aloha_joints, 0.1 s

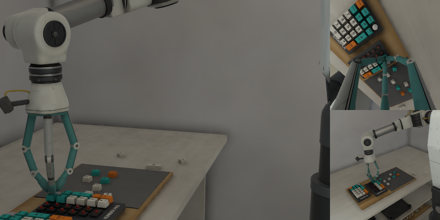R joints 81 20 -101 76 -96 75 -54, 539 0 59, -2 -1 -100, 38 -92 0, 6, tips 0 -9 199, 8 5 199, -8 5 199. Torso joints 396. Base. Camera 138 891 399, 20 -96 -20, -98 -20 1
[1.407, 0.345, -1.756, 1.332, -1.680, 1.311, -0.943, 0.03, 0.000, -0.009, 0.199, 0.008, 0.005, 0.199, -0.008, 0.005, 0.199, 0.396, 0.000, 0.000, 0.000]

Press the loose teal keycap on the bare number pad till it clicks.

[1.403, 0.355, -1.758, 1.352, -1.698, 1.289, -0.915, 0.01, 0.000, -0.005, 0.198, 0.004, 0.003, 0.197, -0.004, 0.003, 0.197, 0.396, 0.000, 0.000, 0.000]
